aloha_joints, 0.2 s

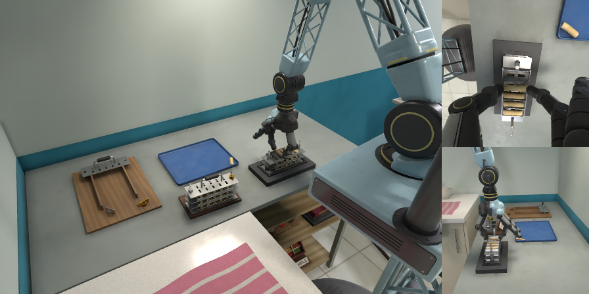R joints 0 33 -2 136 3 12 0, 499 -15 924, -1 0 -100, 100 -8 -1, 45, tips 0 -36 176, 30 118 163, 0 33 178, -30 121 160. Torso joints 608. Base. Camera -162 745 1590, 67 -49 -56, -58 -82 1
[0.008, 0.573, -0.027, 2.369, 0.051, 0.207, -0.005, 0.30, 0.000, -0.036, 0.176, 0.030, 0.118, 0.163, 0.000, 0.033, 0.178, -0.030, 0.121, 0.160, 0.608, 0.000, 0.000, 0.000]

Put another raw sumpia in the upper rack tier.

[0.008, 0.573, -0.027, 2.369, 0.051, 0.207, -0.005, 0.31, 0.000, -0.037, 0.176, 0.030, 0.119, 0.163, 0.000, 0.034, 0.178, -0.030, 0.121, 0.160, 0.608, 0.000, 0.000, 0.000]
